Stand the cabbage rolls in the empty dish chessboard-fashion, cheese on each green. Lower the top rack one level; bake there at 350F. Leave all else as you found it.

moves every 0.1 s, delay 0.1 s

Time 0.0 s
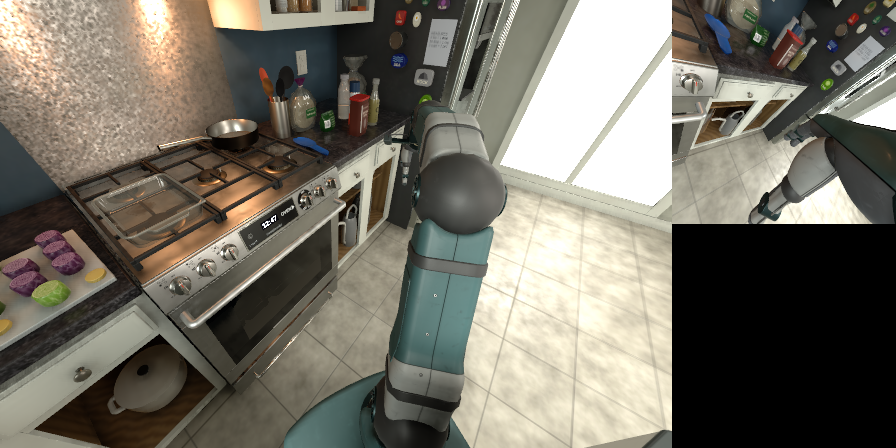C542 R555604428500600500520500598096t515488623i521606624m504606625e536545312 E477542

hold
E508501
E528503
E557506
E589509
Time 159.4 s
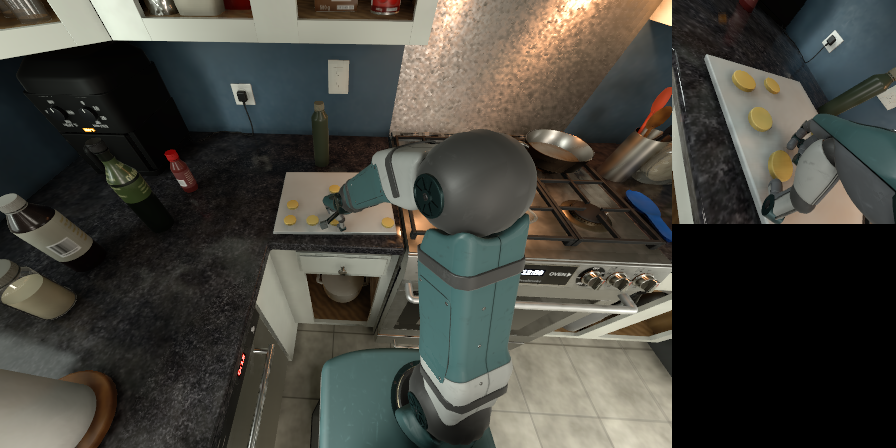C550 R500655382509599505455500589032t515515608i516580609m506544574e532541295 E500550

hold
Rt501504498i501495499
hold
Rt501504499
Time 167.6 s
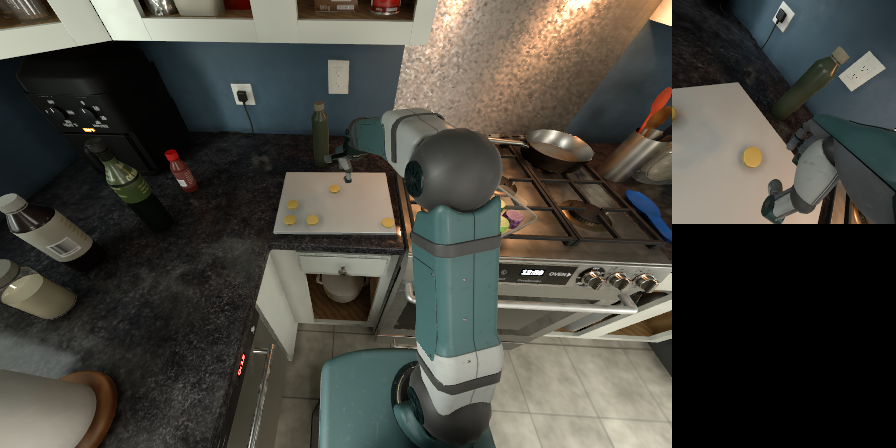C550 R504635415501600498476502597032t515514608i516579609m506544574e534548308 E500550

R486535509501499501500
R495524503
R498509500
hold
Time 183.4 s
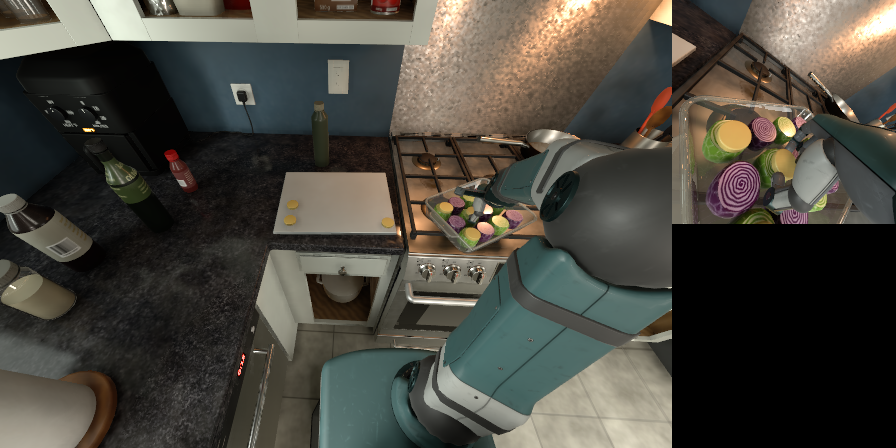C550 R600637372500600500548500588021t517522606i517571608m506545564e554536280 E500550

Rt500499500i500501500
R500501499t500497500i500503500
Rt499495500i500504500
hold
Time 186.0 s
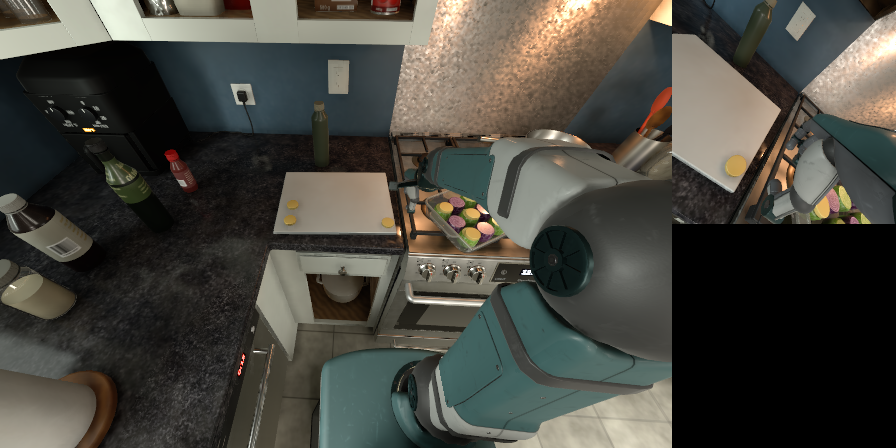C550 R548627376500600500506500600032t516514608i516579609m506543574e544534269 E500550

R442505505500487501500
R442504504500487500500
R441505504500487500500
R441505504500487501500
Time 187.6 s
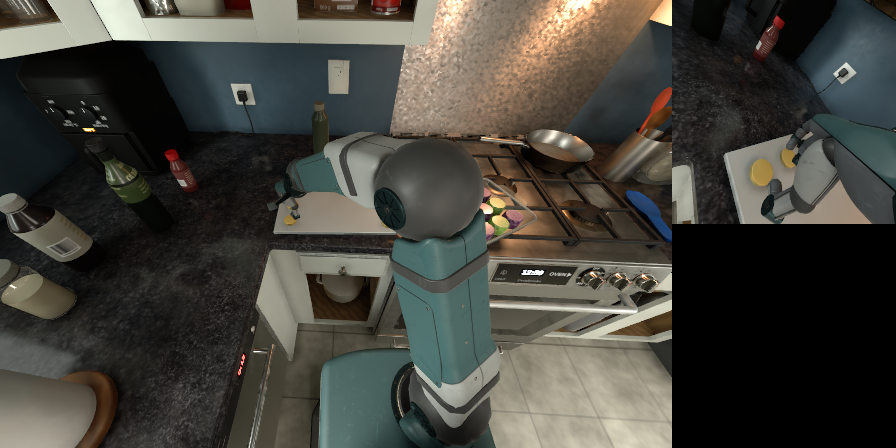C550 R464644382500600500447500585032t516514608i516579609m506543574e522544296 E500550

R499501499500500500500
hold
hold
hold
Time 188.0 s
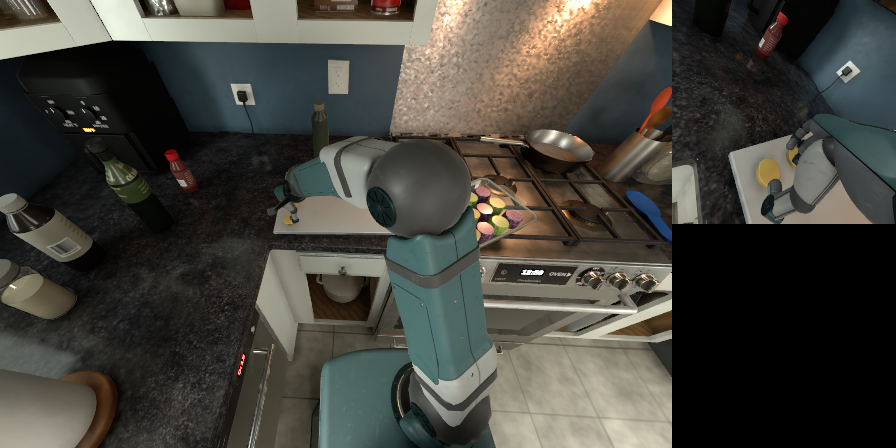C550 R463646382500600500447500585032t516514608i516579609m506543574e521545297 E500550

hold
R500508500
R500516501
R500519501
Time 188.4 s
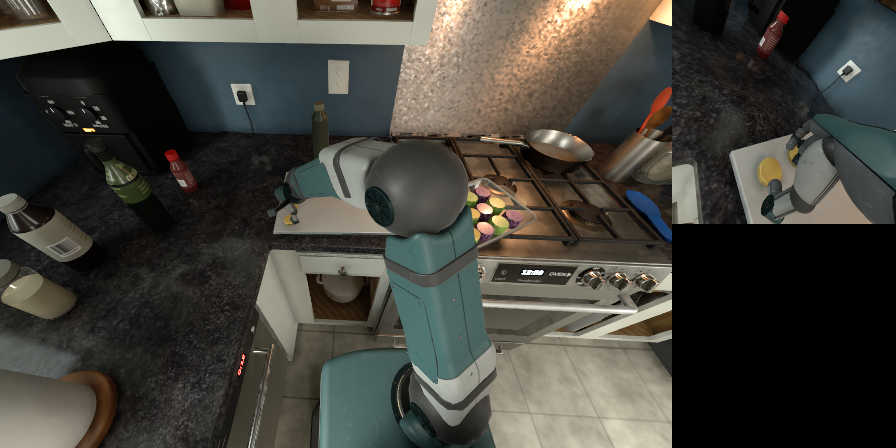C550 R463648382500600500447500585032t516514608i516579609m506543574e520545298 E500550

R501517500
R501516499
R500513500
R500508500
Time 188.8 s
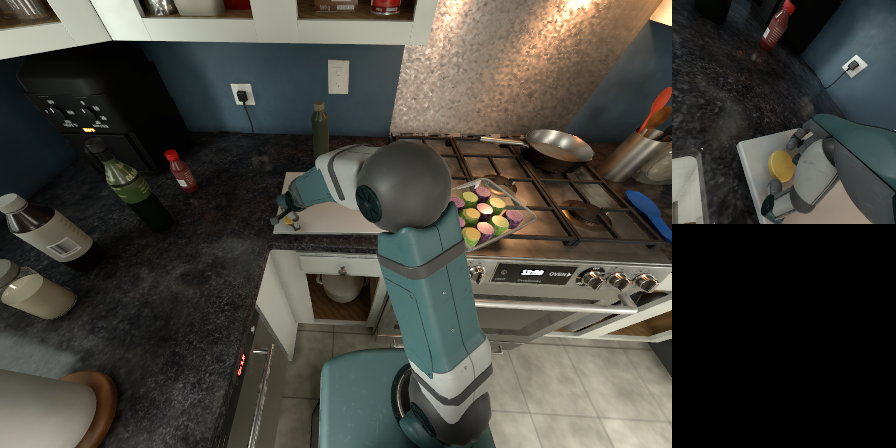C550 R463656382500600500447500585032t516514608i516579609m506543574e518548301 E500550

Ri499501500
Rt500505499i500496499
hold
Ri501496499
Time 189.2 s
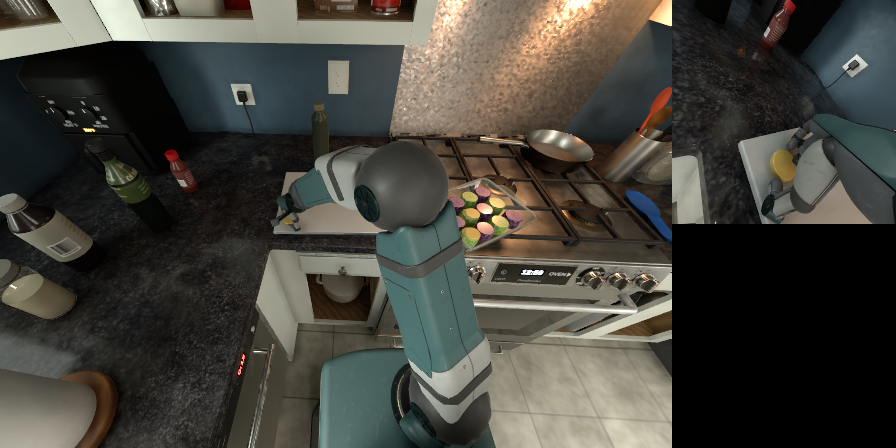C550 R463656382500600500447500585027t516517607i516576608m506543574e518548302 E500550

R500503500t501505499i501495500
hold
Ri500495501
Rt500499500i500499500
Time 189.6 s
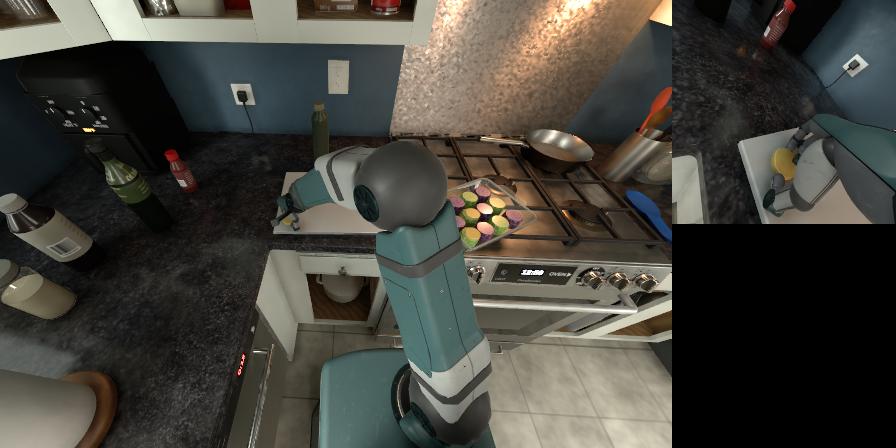C550 R463657382500600500447500585022t516521606i517573607m506543574e518548302 E500550

Rt500501500i500498500m500500498
Ri500498499m500500497
Rt500503500i500497500m500500497
Ri500496500m500500497
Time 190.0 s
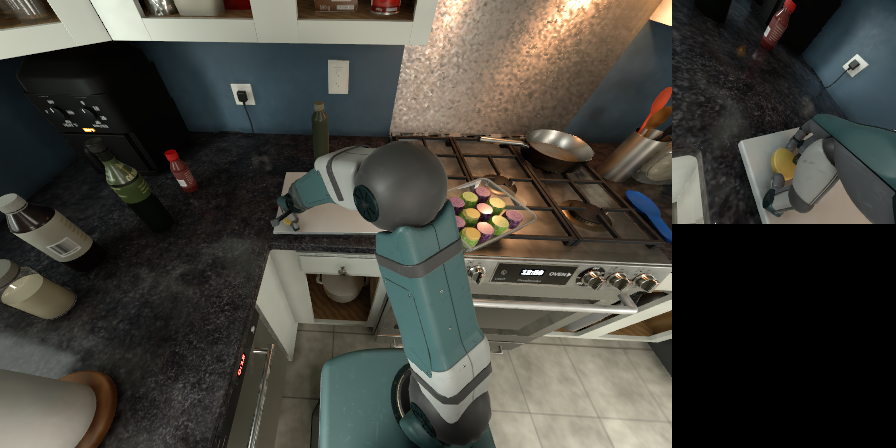C550 R463657382500600500447500585022t516521606i517572607m506543571e518548302 E500550

Rt500503500m500500497
Rm500500497
R501493500
R501476500t500504499m500500497
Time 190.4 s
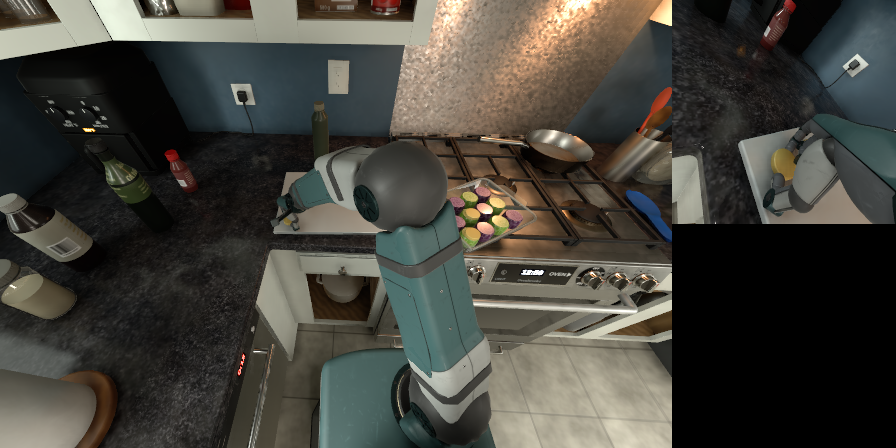C550 R463656382500600500447500585021t516521607i517571607m506543568e518548301 E500550

R501459500
R502449499t500502499i500498499m500501498
R510451499500502500500m500501501
R525459498500504500500
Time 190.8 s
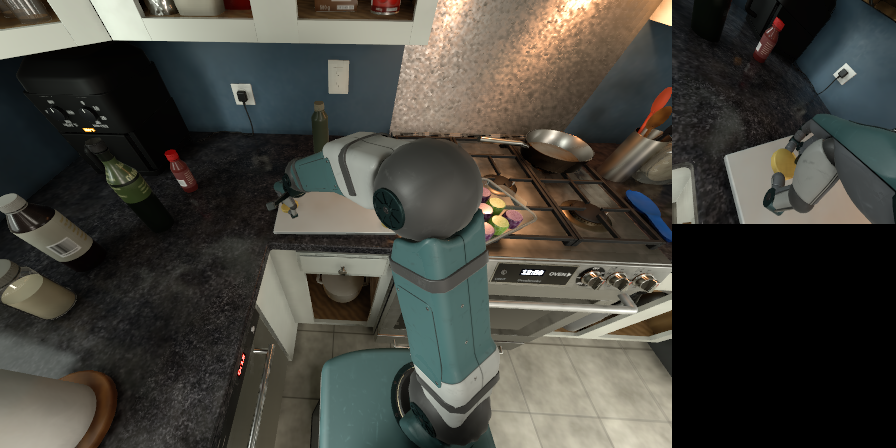C550 R464639382500600500447500585021t516522606i517571608m506544566e522543296 E500550

R539472496500506500500m500500502
R549486495500508500500
R553497495499509500500
R555501496499510499500i500496499
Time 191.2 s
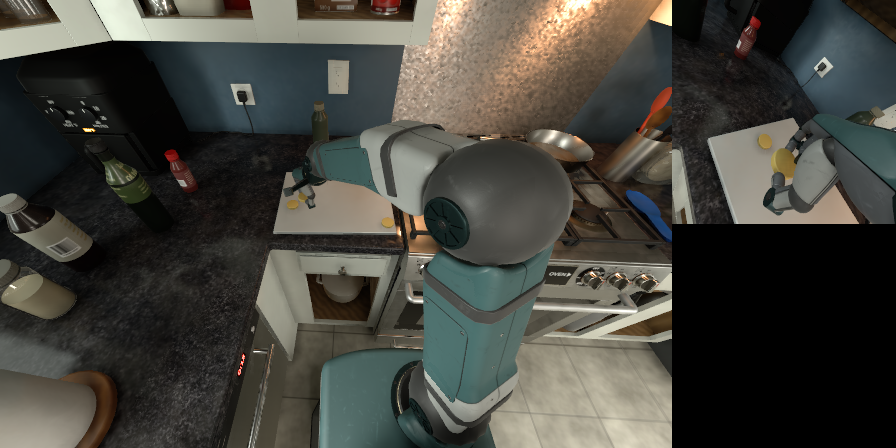C550 R481629380499600500456500590021t516522606i517572608m506544568e531538286 E500550

R556501496500511499500t500502500
R556501495500511500500i501496499m500500499
R556500495500512499500i501496499m500500498
R557500496499512499500t501503499
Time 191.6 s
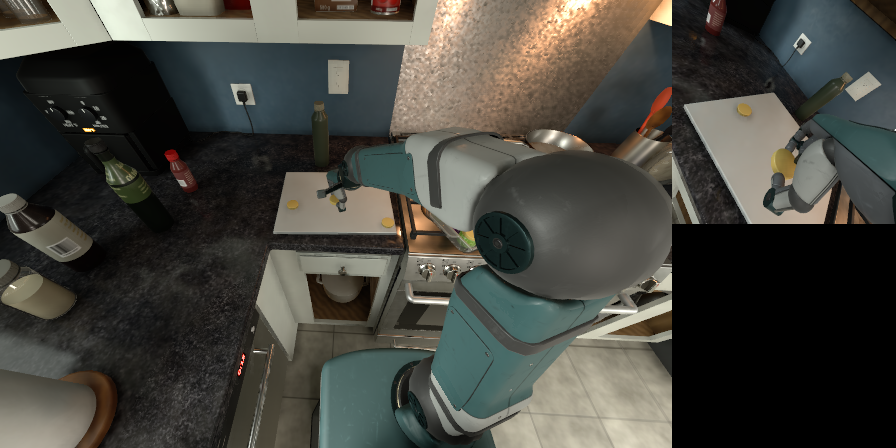C550 R503629377499600500471500596021t516522607i517571607m506544567e538535278 E500550

R558501496499512499500t500503499m500500498
R558501495500513499500
R558501495500513500500
R557501495500513499500
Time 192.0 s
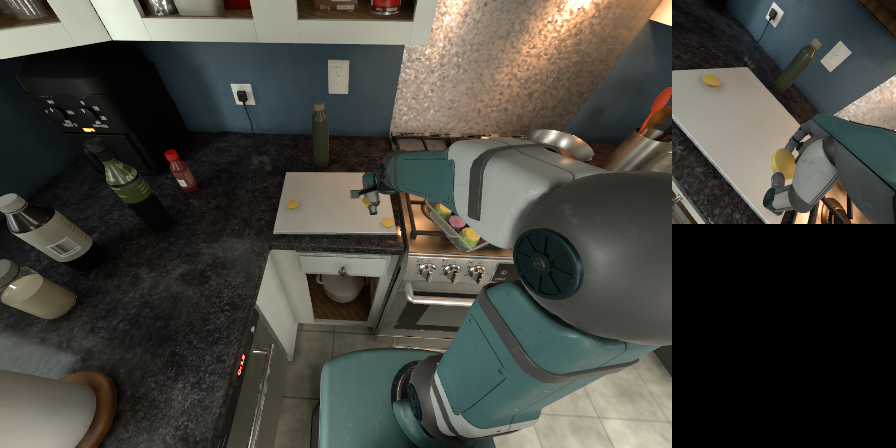C550 R527629375499600500489500599021t516522607i517571608m506544565e542534271 E500550

R558500495500514499500
R558501495500514499500
R558501495500514499500
R559501495500514499500
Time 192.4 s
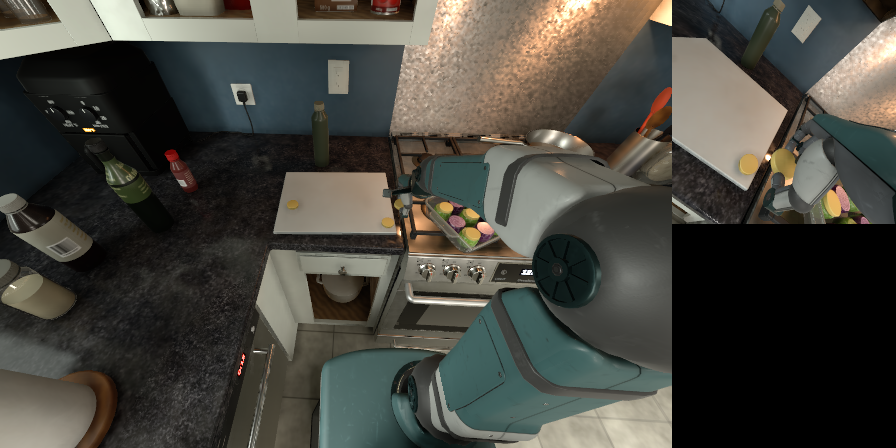C550 R549629373499600500509500600021t516522607i517571608m506544565e544533267 E500550

R559500494500514499500
R559500494500514499500
R559500494500514499500
R558501494500513499500
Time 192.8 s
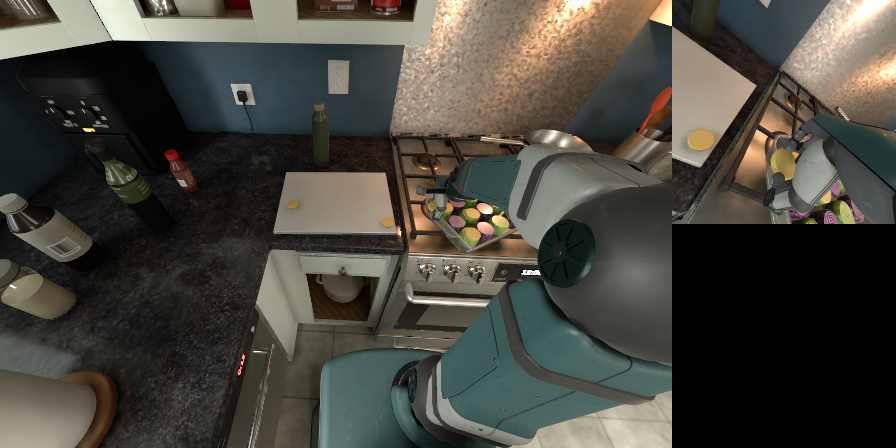C550 R573629371499600500530500596021t516522607i517571608m506544565e546533268 E500550

R558501494500513499500
R558501493500513500500
R559501493500513500500
R559500493500512499500
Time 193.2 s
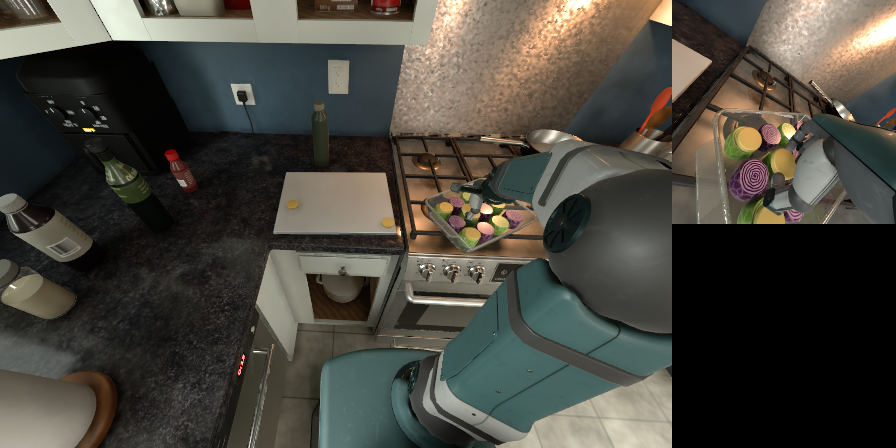C550 R599630368499600500550500587021t516522607i517571608m506544565e551534274 E500550

R555502494500510499500
R548505494500509499500
R535505495500506499500
R518502497
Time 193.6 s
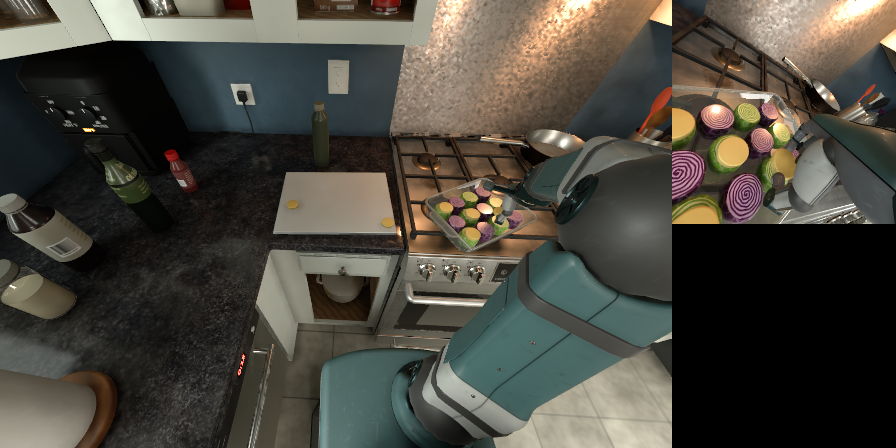C550 R617631366500600500560500580021t516522607i517571608m506544565e557536279 E500550

R505500498500501500500
Rt500501499i500497499m500500501
Rm500500502
R501500500
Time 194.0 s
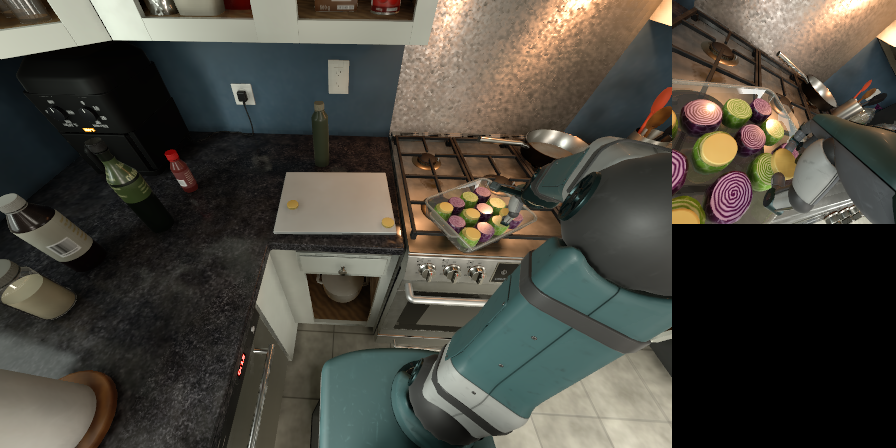C550 R619631366500600500561500579021t516522606i517571607m506544566e557536279 E500550

Rt500501500m500500502
hold
hold
R500509500
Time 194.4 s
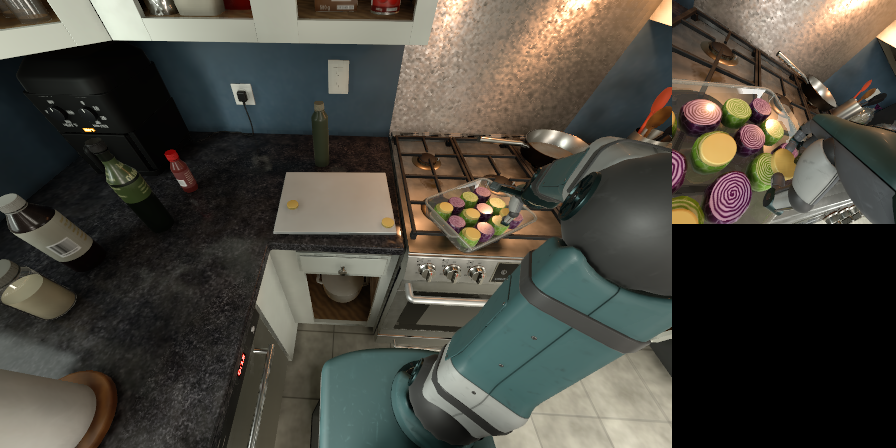C550 R619631366500600500561500579021t516522607i517571607m506544568e557536279 E500550

R500518501
R500519501
R500514500i500498499
R500507499t500501500i500499500
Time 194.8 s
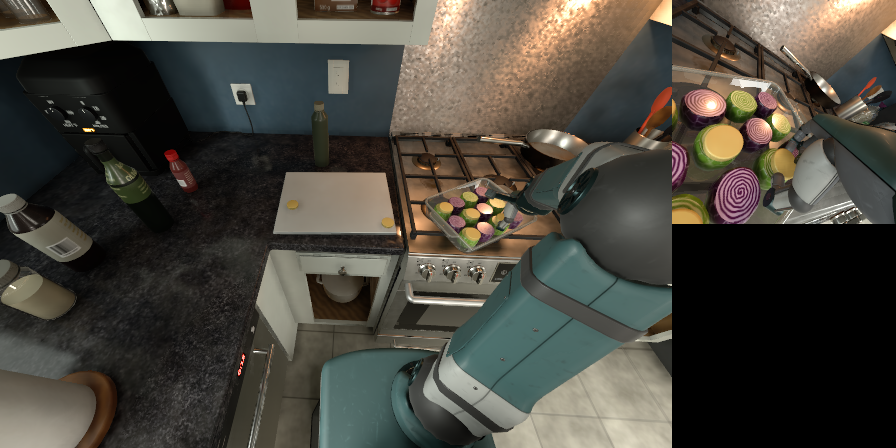C550 R619637366500600500561500579021t516522607i517571607m506544568e559537281 E500550

Rt500499500i500501500
Rt500496500i500503500
Rt499495500i500504500
hold
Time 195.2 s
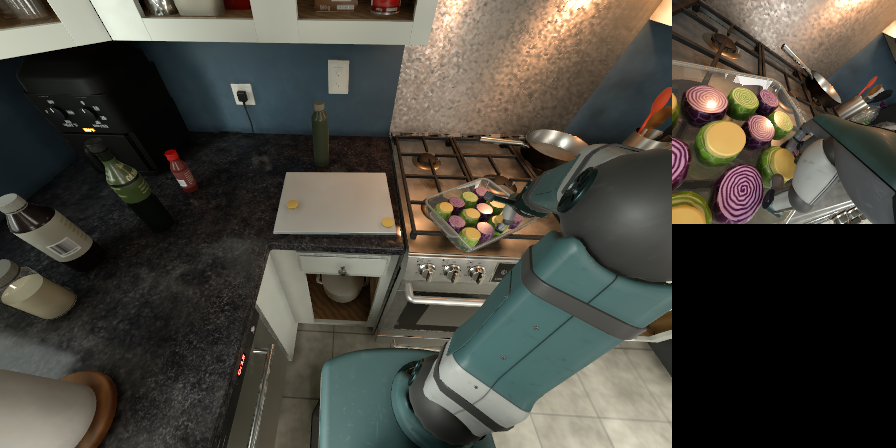C550 R619638366500600500561500579024t516519607i517573607m506544568e560537282 E500550

Rt500499500m500500501
Ri499501500m500500504
Rm500499505
hold
Rm500500503
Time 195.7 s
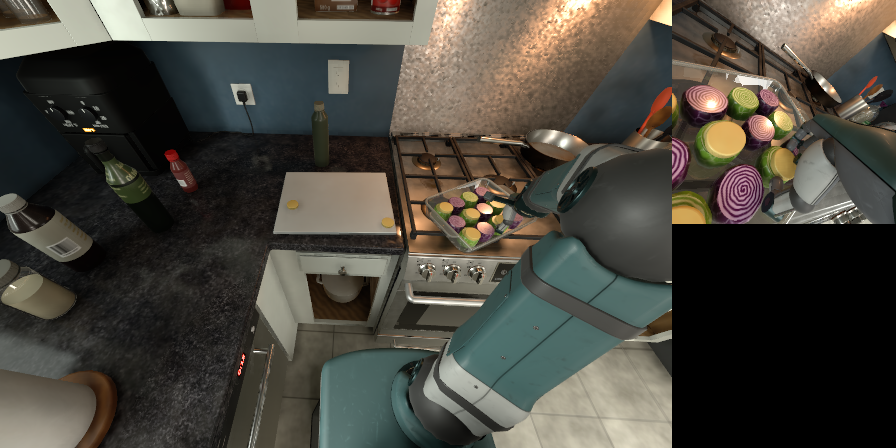C550 R619639366500600500561500579028t516517607i516576607m506544571e560537282 E500550

hold
hold
R499483500
R496466501500499500500t499497502i499503502
R483463503500496500500
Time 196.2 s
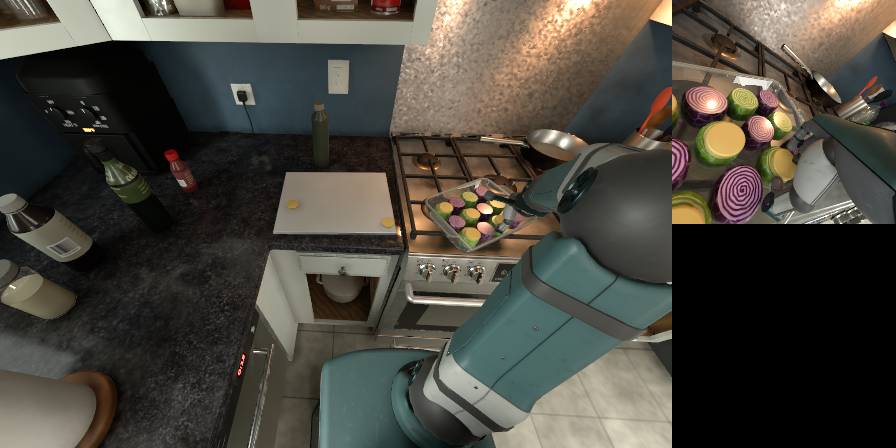C550 R619636366500600500561500579028t516517607i516576607m506544574e559537281 E500550

R468471507500494500500t500498501
R456485510500491501500i500501500
R449497511500490501500
R447503512500489501500
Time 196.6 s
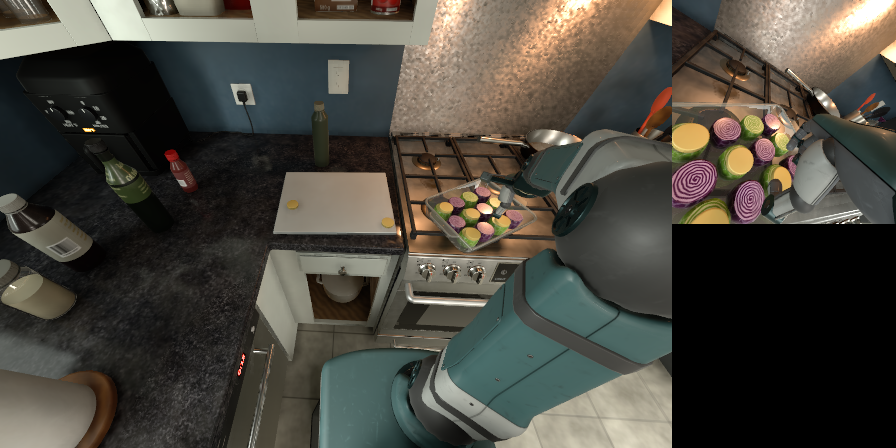C550 R607624368500600500554500584032t516515608i516579609m506544574e552535274 E500550

R446504513500488501500
R444505513500488501500
R444505513501488501500
R444505513501488501500
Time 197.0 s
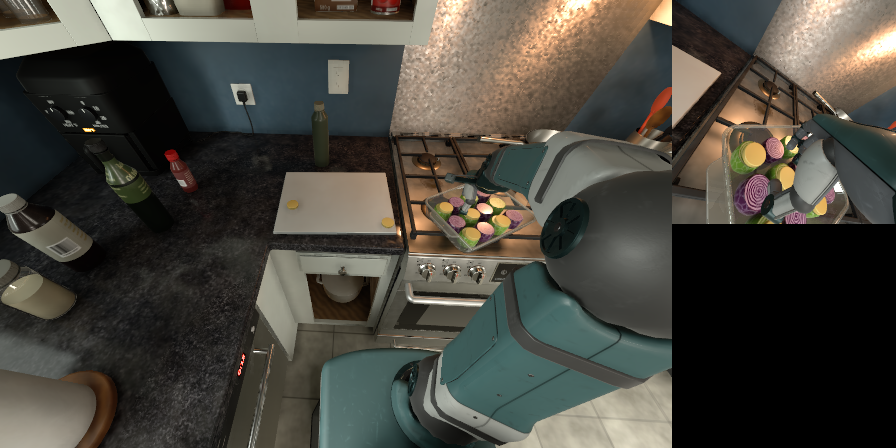C550 R582625373499600500537500593032t516515608i516579609m506544574e547534271 E500550

R444504513500488501500
R443504512500488501500
R443505512500487501500
R443505512500488501500
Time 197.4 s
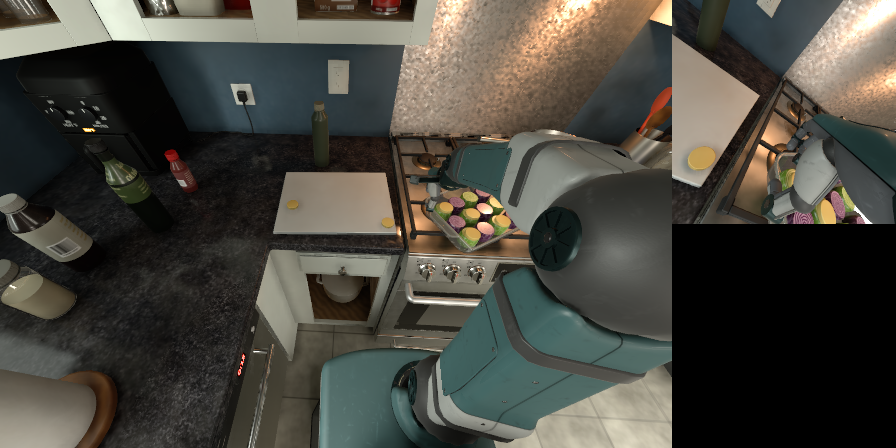C550 R560627378499600500519500598032t516515608i516579609m506544574e545534272 E500550

R443504513500488501500
R443504513500488501500
R443504512500488501500
R443504512500489501500
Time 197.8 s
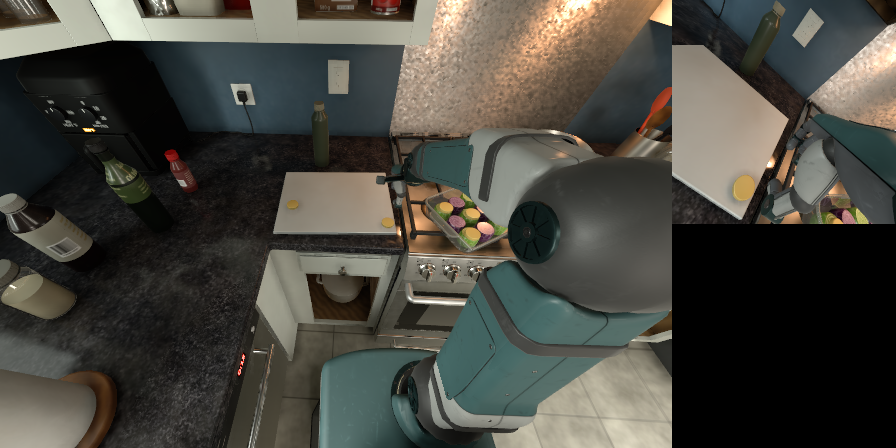C550 R540628383498600499503501600032t516515608i516579609m506544574e544535276 E500550

R443505512501489501500
R444505511501490501500
R443504511500490501500
R443504511500490501500
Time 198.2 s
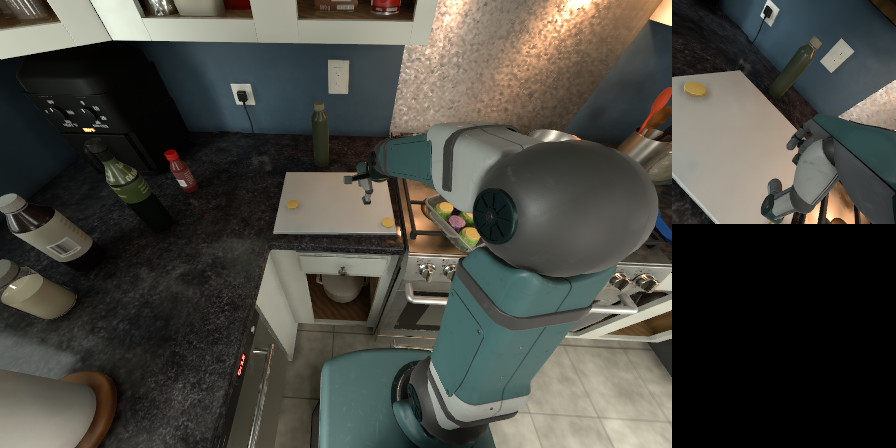C550 R515630388497600499485500599032t516515608i516579609m506544574e538537285 E500550

R443505511500491501500
R444505511500491501500
R445504511500492501500
R444504511500492501500
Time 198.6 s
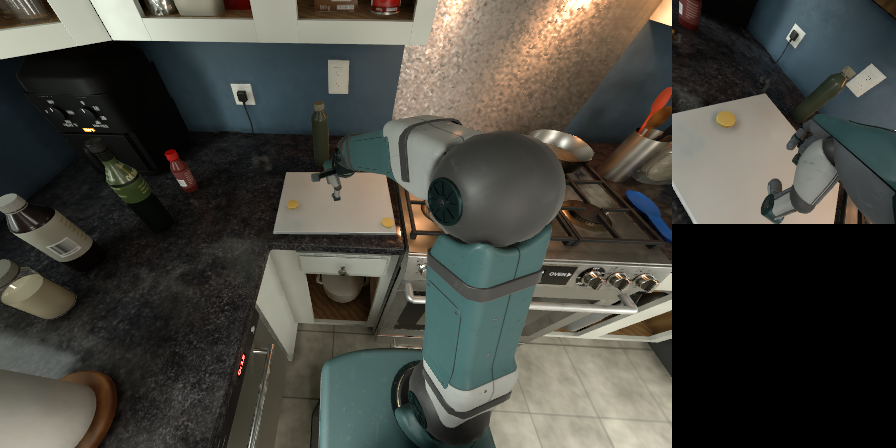C550 R494632393497600498472501596032t516515608i516579609m506544574e533540292 E500550

R445506511500492501500
R447511510501493501500
R453518509501494501500
R468528506
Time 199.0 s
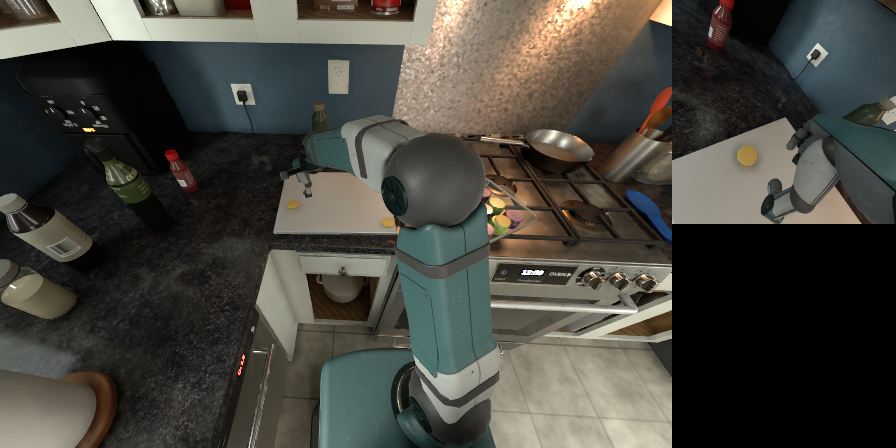C550 R472635397496600497461501592032t516515608i516579609m506544574e524546301 E500550

R484534503500499501500
R494523500
R498508499
hold
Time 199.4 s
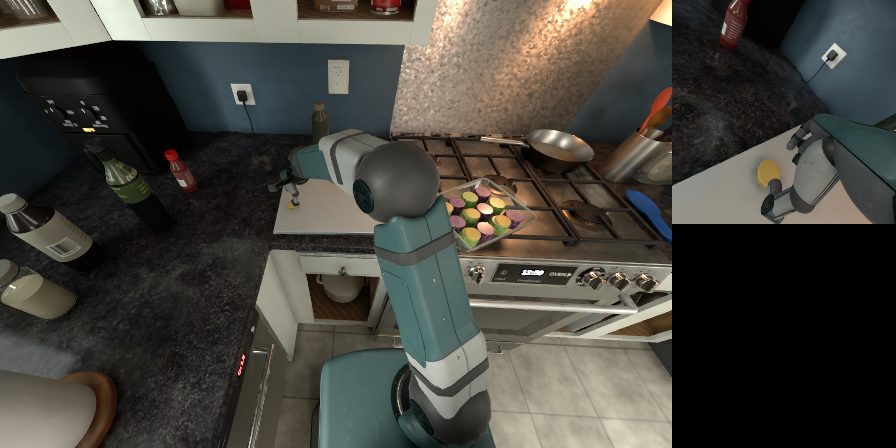C550 R463646399495600497458501591032t516515608i516579609m506544574e518552308 E500550

hold
hold
R500508500
R500517500
